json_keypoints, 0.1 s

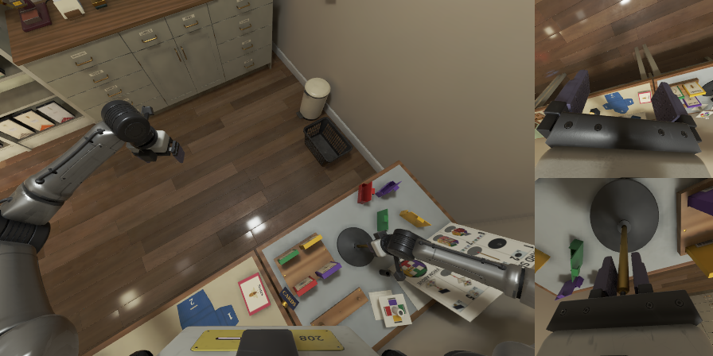R 229 -426 181, 0 -1 -100, -32 95 -1, 24. L 494 325 442, 0 0 -100, 0 -100 0, 94. Base. Camera 215 0 984, 35 0 -94, 0 -100 0
{"right": {"points": [229.5, -425.2, 301.4, 236.4, -447.5, 181.7, 222.3, -405.4, 181.2]}, "left": {"points": [493.9, 324.9, 562.5, 493.9, 267.9, 442.5, 493.9, 381.9, 442.5]}, "base": [0.0, 0.0, 0.000]}

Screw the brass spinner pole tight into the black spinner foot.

{"right": {"points": [229.4, -425.2, 301.5, 232.5, -435.9, 181.6, 225.8, -416.7, 181.4]}, "left": {"points": [493.9, 325.0, 562.6, 493.9, 268.0, 442.6, 493.8, 382.0, 442.6]}, "base": [-0.1, 0.2, 0.000]}
